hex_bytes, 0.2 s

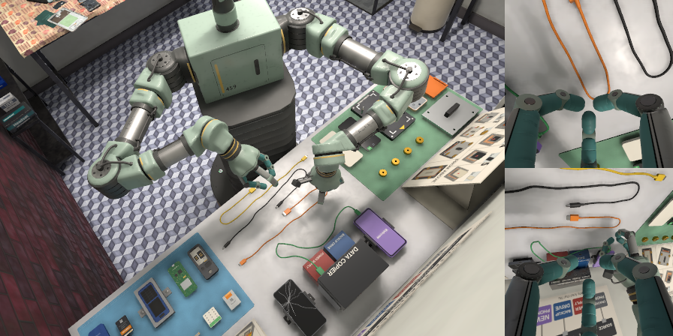R -61 902 448, 58 79 -22, 80 -49 35, 32, tips 0 -24 147, 21 12 146, -21 12 146. L 102 1030 464, 0 100 0, -70 0 71, 13, tips 0 15 133, 12 -7 132, -12 -7 133. Base. Camera 1873, -11 87 48, 99 12 0

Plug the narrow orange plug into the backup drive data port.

81F80E82A79C87E9BAC5C800800800800800800800800800800800800800800800E90800800800800800800800800800800800800
